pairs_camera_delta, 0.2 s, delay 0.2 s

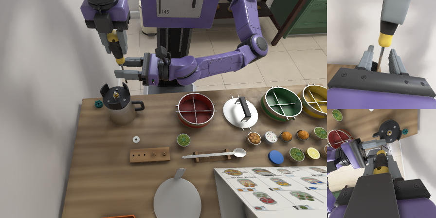R -129 -170 482, -1 50 87, -100 -4 2, 33. L -137 -130 553, -100 -4 2, 5 -87 49, 40. Base. Camera 674, 1 -50 -87

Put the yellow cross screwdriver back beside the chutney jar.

R: position x=+0 y=+0 z=+0 grip=-10 | L: position x=+1 y=+0 z=+0 grip=-40
